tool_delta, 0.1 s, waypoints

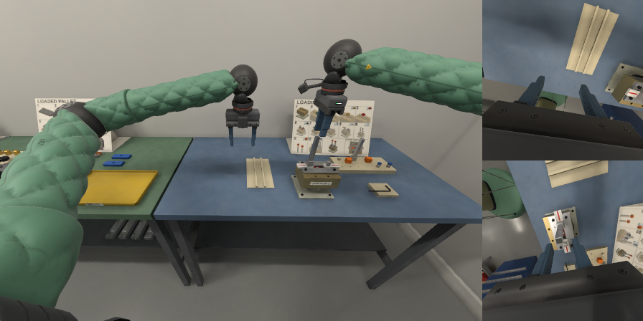R 273 239 512, 1 100 0, 1 0 100, 36. L 4 296 528, 0 100 0, 100 0 0, 68. Base. Camera 509, 0 58 81, 100 0 0

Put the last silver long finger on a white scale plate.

R437535504500501501500 L500500500 B500501500
